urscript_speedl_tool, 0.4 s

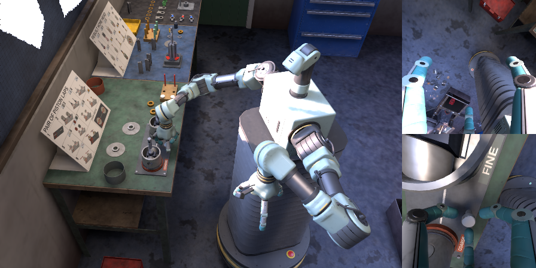R -143 1364 1178, -2 100 1, 94 2 -33, 42, tips 0 -29 133, 25 14 133, -25 14 133. L 206 1005 628, 0 100 0, -87 0 50, 142, tips 0 82 147, 71 -41 147, -71 -41 147. Base. Camera 1390, 1 73 68, 100 -2 0

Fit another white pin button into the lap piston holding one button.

speedl(in_tool([0.000, -0.008, -0.008, 0.77, 0.01, 0.02]), a=5) # right
rq_move(180) # right
set_thumb([0.000, 0.000, 0.000]) # right
set_index([0.000, 0.000, 0.000]) # right
set_middle([0.000, 0.000, 0.000]) # right
speedl(in_tool([0.000, 0.000, 0.000, 0.00, 0.00, 0.00]), a=5) # left
rq_move(0) # left
set_thumb([0.000, 0.000, 0.000]) # left
set_index([0.000, 0.000, 0.000]) # left
set_middle([0.000, 0.000, 0.000]) # left
set_base([0.000, 0.000, 0.000])
